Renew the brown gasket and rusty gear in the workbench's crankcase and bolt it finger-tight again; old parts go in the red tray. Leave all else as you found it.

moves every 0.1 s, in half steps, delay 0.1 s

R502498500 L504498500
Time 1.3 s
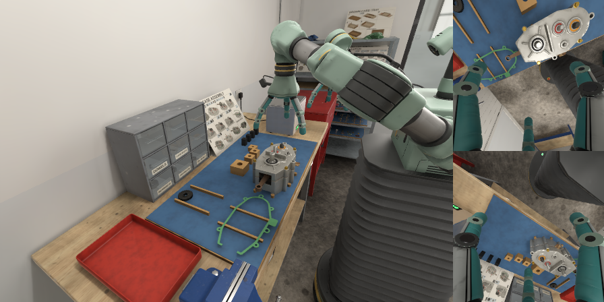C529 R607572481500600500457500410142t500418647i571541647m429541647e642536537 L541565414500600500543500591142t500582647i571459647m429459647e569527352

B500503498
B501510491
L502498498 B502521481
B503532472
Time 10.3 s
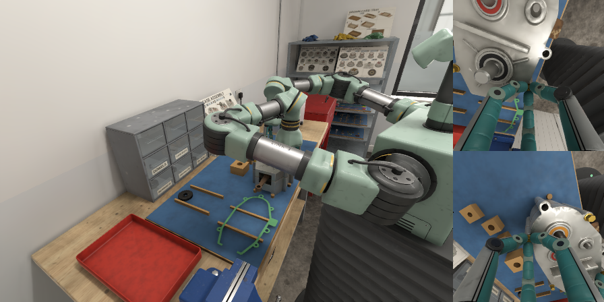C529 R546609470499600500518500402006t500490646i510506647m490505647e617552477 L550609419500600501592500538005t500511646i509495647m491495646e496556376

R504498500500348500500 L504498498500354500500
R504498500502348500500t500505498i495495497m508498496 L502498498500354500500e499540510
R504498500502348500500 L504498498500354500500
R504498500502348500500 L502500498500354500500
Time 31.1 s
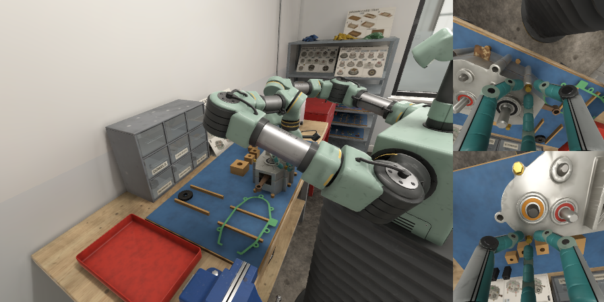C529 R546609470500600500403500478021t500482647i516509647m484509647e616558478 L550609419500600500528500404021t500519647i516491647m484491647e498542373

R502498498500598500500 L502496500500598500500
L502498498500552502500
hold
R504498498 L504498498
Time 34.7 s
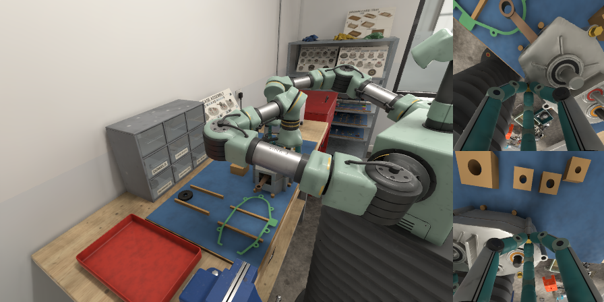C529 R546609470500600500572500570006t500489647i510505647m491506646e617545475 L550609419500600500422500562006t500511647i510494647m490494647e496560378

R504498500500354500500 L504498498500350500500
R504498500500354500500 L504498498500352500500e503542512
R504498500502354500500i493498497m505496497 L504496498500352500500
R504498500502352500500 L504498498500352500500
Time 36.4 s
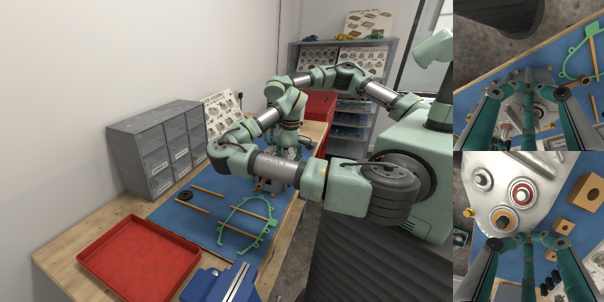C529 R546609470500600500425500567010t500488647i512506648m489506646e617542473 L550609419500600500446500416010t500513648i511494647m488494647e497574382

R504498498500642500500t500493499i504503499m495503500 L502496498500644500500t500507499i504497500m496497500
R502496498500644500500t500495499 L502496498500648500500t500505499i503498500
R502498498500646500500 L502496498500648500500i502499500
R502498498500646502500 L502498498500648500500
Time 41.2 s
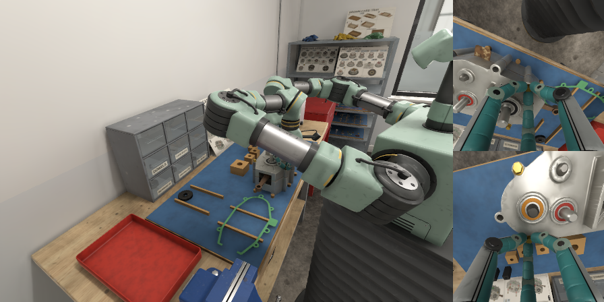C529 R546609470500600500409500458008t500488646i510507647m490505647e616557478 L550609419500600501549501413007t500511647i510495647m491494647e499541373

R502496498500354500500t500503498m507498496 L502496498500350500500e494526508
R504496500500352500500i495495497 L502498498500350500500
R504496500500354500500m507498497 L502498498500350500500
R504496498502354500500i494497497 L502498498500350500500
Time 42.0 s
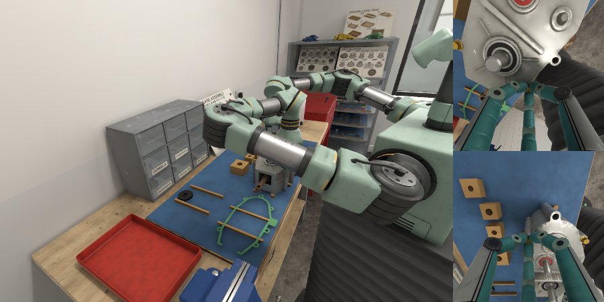C529 R546609470500600500556500417006t500489645i510505646m490506646e617549476 L550609419500600500576500565006t500511647i509495647m490495647e496549374

R502496500500354500500 L502498498500352500500
R504496498500354500500 L502498498500350500500
R504496498500352500500 L502498500500350502500
R504496498500352500500 L504498500500350500500e499536512
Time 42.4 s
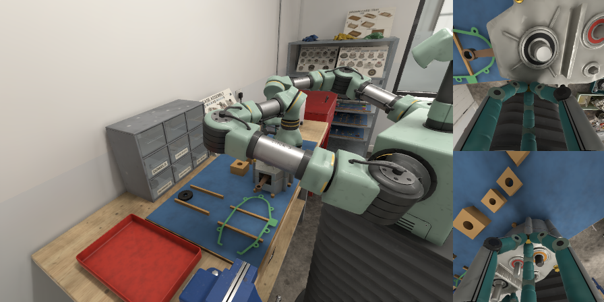C529 R546609470500600500599500489006t500488646i510505646m490506646e617547475 L550609419500600501499499600006t500511647i509495647m490495647e496553375

R502496500500352502500 L504496500500350500500
R504496500500354502500i495499498m506496497 L504496498500350500500
R502496500502354502500 L502494498500350500500
R504496498502354500500 L502496498500352500500
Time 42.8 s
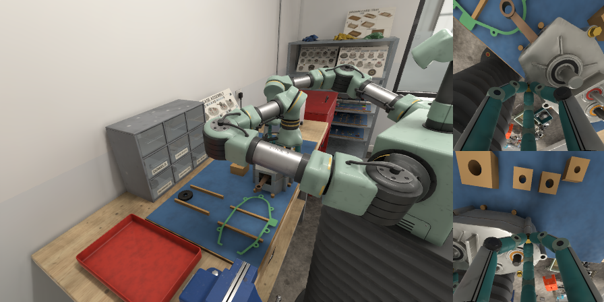C529 R546609470500600500572501569006t500488646i510505646m490505646e617545475 L550608419500600501422500562006t500511647i509495647m490495647e495559377

R502496498502354500500 L502496500500352500500e501540512
R502496498500354500500 L502496498500352500500
R502496498500352500500 L502498498500350500500
R504498498500352500500 L502498498500350500500
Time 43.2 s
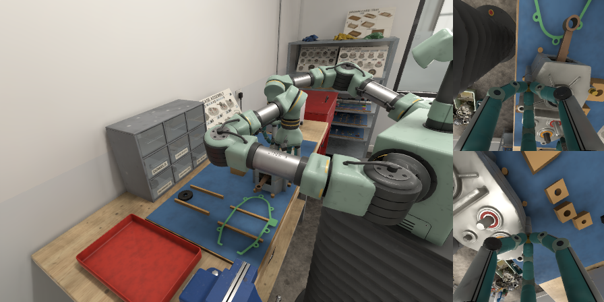C529 R546608470499600500483500599006t500488646i510505647m490505646e617543474 L550608419500600501405500469006t500511647i509495647m490495647e496567379

R504496498502352500500 L504498500500350500500
R502496498502362500500 L504498498500360500500
R502496498502402500500i495499498m505495497 L504498498500400500500
R502498498500448500500 L502498498500448500500
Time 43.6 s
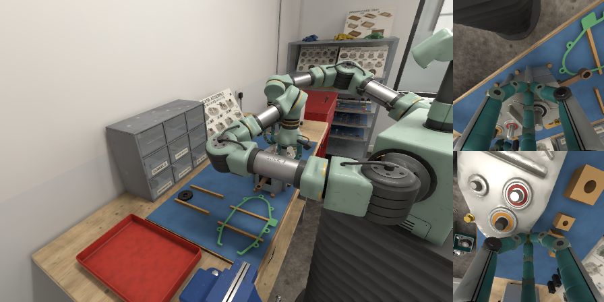C529 R546608470499600500421499562006t500488646i510505647m490505646e617541474 L550608419500600500452500412006t500511647i509495647m490495647e497572381

hold
Rt500502500i497500499m504497498 Lt500496498i496504497m505502497
hold
Rt500502499
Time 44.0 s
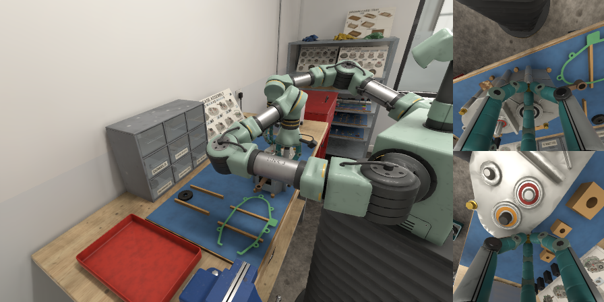C529 R546608470499600500414499550007t500488646i510506647m490505647e617541473 L550608419500600501464500407006t500511647i510495647m490495647e497574382

Lm505502498
R504500498t500501499i499500499m502498498 Lt500498499i498502499m503501499
Rt500500501i500499500m501500500 L502500498t500500501i500500501m500501500
R504502498t500498500i501501500m499501500 Lt500502500i501499500m499499500
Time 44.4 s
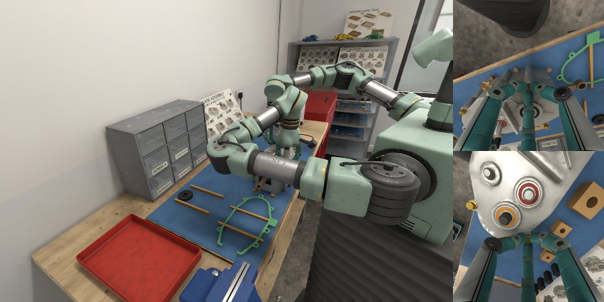C529 R546609470499600500414499550008t500488646i510506647m489505646e617541474 L550608419500600501464500407008t500512647i510495647m490494647e497573382

Rt500497500i502501500m497501500 Lt500503500i502499500m498499500
R502492498500506500500t500496500i503502500m496502500 L502492498500506500500t500504499i503498499m496498499
R502480500500518500500t500496500i505503499m495503500 L502480498500518500500t500505500i505497500m495497500
R502460498500538500500t500497500i504502500 L502460500500540500500i504497500m496497500
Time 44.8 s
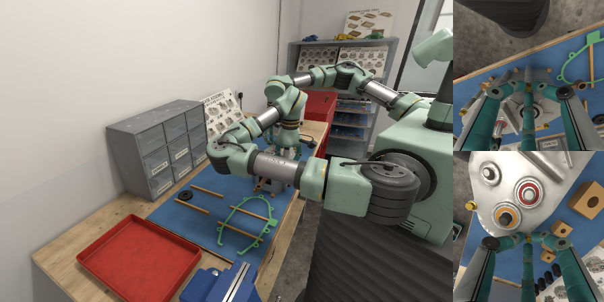C529 R546608470499600500415499552014t500484646i513507647m487506647e617542474 L550608419500600500463500407013t500515647i512494647m487493647e497574382

R504440496500564500500m498502500 L502440500500564500500
R508434494500590500500 L498436502500592500500e500436492
R512448493500612500500 L490450505500614502500
R517470489500624500500m500501500e508498502 L481472511500628500500
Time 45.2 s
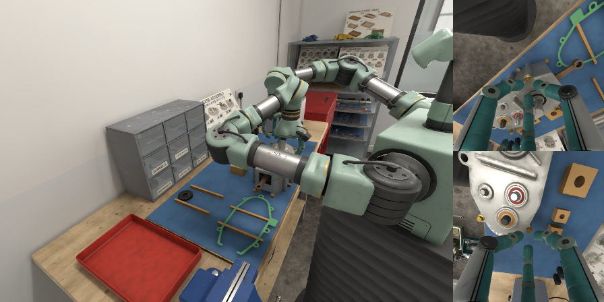C529 R547599470500600500441500581020t500482646i516509647m484509647e618537472 L550599420500600500429500429020t500518647i516491647m484490647e497565381

R519488487500632500500e510506509 L477486513500634500500
R521496487498634500500 L475494515500636500500
R521498487498636500500 L477496515500638500500
R523498485500636500500 L477498515500638502500
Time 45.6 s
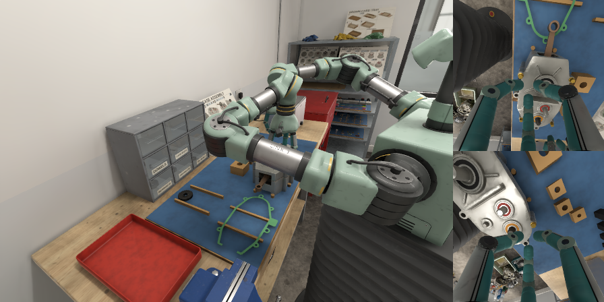C529 R550597468500600500524500597020t500482646i516509647m484509647e621536473 L545597422500600500401500510021t500518647i516491647m484490647e496555376

R523498483500636500500 L477498513500640500500
R523498485500636500500 L477496513500638500500
R523498487500636500500 L475496513500638500500
R521498487500636500500 L475496515502638500500
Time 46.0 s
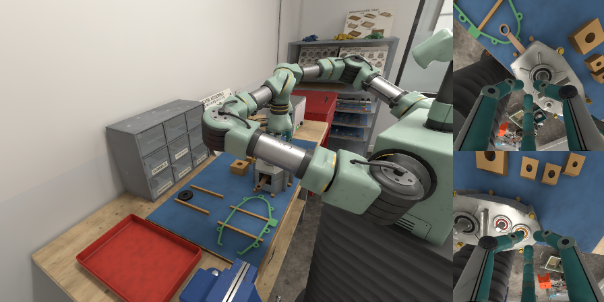C529 R553597466500600500581500559020t500482646i516509647m484509647e623537475 L541597425500600500432500573021t500518647i516491647m484490647e495551373

R521498485500636500500 L475498515502638500500
R521496485500636502500 L475498515500638500500
R523498485500636500500 L477498513500638500500
R523498485500636500500 L477496513500640500500
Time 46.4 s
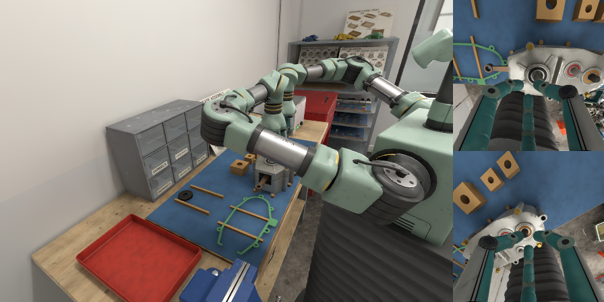C529 R556597464499600500598501483020t500482646i516509647m484509647e626537476 L536597427500600500506500600021t500518647i516491647m484490647e496546371

R521498485498636500500 L477498515502640500500
R521498485498636500500 L475496515502638500500
R521498485500636500500e509522513 L475498515502638500500
R521498485500636500500 L475498513500638500500
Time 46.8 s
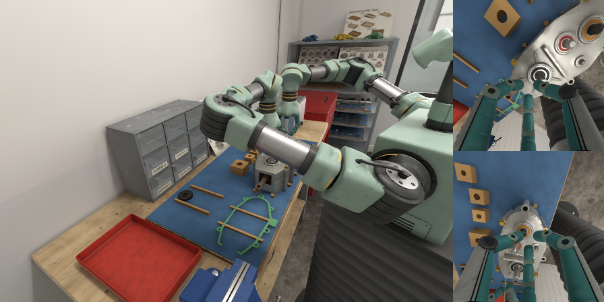C529 R560597462499600500556500417020t500482646i516509647m484509647e628539478 L532597430500600500577500564021t500518647i516491647m484490647e496542369

R521498485500636500500 L477498513500640502500
R521498487498636500500 L477498513500638502500
R523498485498636500500 L477496515500638500500
R523498485500636500500 L477496515500634500500
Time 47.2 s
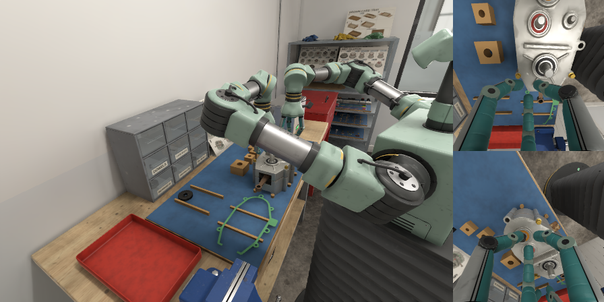C529 R563597459500600500469500405020t500482646i516509647m484509647e630543481 L527597433500600500597500477021t500518647i516491647m484490647e498539369

R521498485500636500500 L479496513500628500500
R521498487500632500500 L481498509500608500500
R519498487500624500500 L488498507500578500500
R517498489500604500500 L494498504500548500500
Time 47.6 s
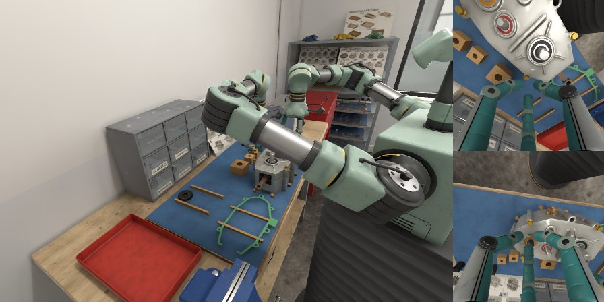C529 R566597457499600500416500446020t500482646i516509647m484509647e632546482 L523597435500600500566500425021t500518647i516491647m484490647e498537369

R513498491498576500500
R508496494500546500500
R506498496500522500500
hold
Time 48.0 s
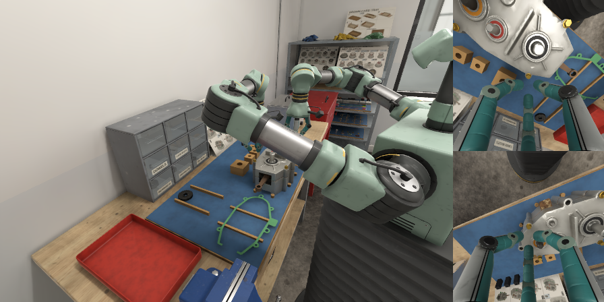C529 R568597456500600500401500487020t500482646i516509647m484509647e632548483 L523597435500600500554500416021t500518647i516491647m484490647e499537369

R502498498
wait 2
R502506498 L502506498
R502516498 L500516498
R500532496498500500500 L500534498
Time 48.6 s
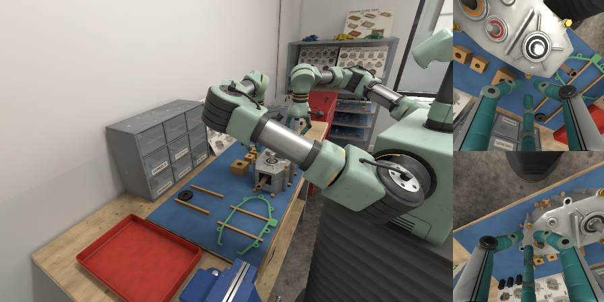C529 R568598456500600500401500489020t500482646i516509647m484509647e632548483 L523597435500600500554500416021t500518647i516491647m484490647e499537369

R500542498 L500546500
R500546498 L500548500
R502540498 L500542498
R502532498 L502530498
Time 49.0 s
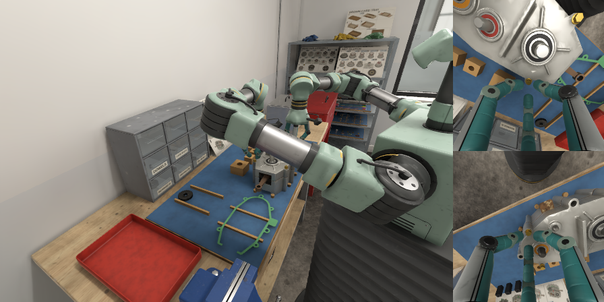C529 R568606456500600499401500489020t500482646i516509647m484509647e632554484 L522606436500600500555500416021t500518647i516491647m484490647e497542370

R502522498 L504524496
R502514498
L502506498
hold
